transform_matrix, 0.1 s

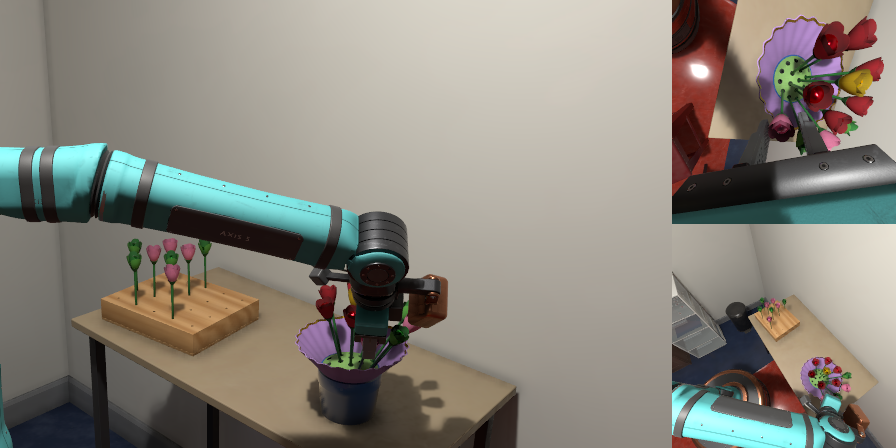R 444 -454 197, 47 15 -87, 83 27 49, 39. Base. Camera -539 -761 735, 88 34 -32, 38 -93 6
matrix: -0.303 0.832 0.465 0.444 0.953 0.266 0.146 -0.454 -0.002 0.487 -0.873 0.197; gripper: 0.039
base: 0.000 0.000 0.000

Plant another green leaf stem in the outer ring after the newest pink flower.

matrix: -0.307 0.836 0.455 0.433 0.952 0.275 0.138 -0.452 -0.010 0.475 -0.880 0.238
